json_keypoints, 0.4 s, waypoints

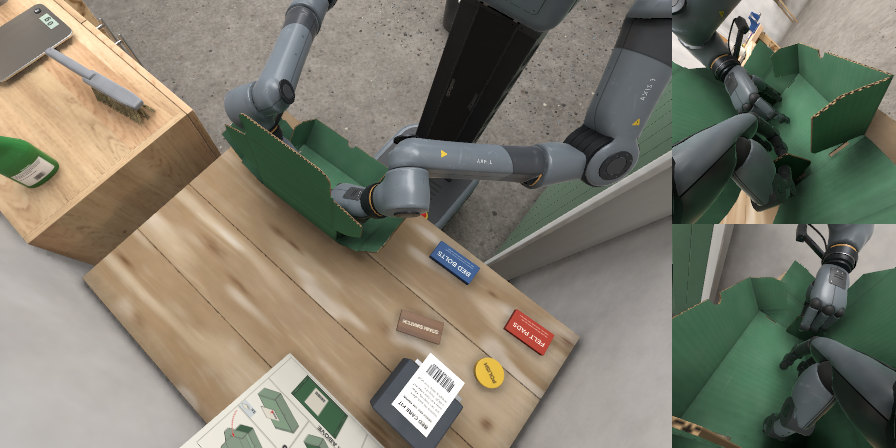R 524 -108 18, 1 1 -100, 13 99 1, 46, tips 16 3 123, 27 88 125, 6 44 74, -13 40 65. L 529 34 38, 25 3 -97, -14 99 0, 0, tips 18 -32 108, 24 -48 107, 6 -45 62, -14 -43 56. Base. Camera 733 212 754, -24 -24 -94, -67 75 -2
{"right": {"points": [523.2, -109.1, 138.1, 519.7, -141.2, 17.9, 528.3, -75.5, 18.4], "thumb": [15.6, 2.9, 123.0], "index": [27.3, 87.7, 124.6], "middle": [5.6, 43.7, 73.6], "ring": [-13.2, 40.5, 65.5]}, "left": {"points": [499.1, 29.7, 154.0, 527.8, 43.6, 37.9, 530.5, 23.8, 37.9], "thumb": [18.1, -32.0, 108.1], "index": [24.1, -48.3, 106.7], "middle": [5.6, -45.2, 62.1], "ring": [-13.6, -42.9, 56.0]}, "base": [0.0, 0.0, 0.000]}

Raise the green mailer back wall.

{"right": {"points": [519.4, -110.7, 172.4, 515.7, -134.0, 52.4, 521.9, -87.5, 52.3], "thumb": [17.0, 21.7, 122.1], "index": [25.8, 71.1, 123.7], "middle": [5.6, 43.7, 71.6], "ring": [-13.2, 40.5, 63.5]}, "left": {"points": [503.6, 28.4, 138.3, 530.7, 42.8, 21.8, 533.2, 22.3, 21.7], "thumb": [21.3, -51.2, 99.7], "index": [23.3, -35.4, 97.0], "middle": [5.6, -43.7, 65.0], "ring": [-13.4, -42.0, 56.9]}}
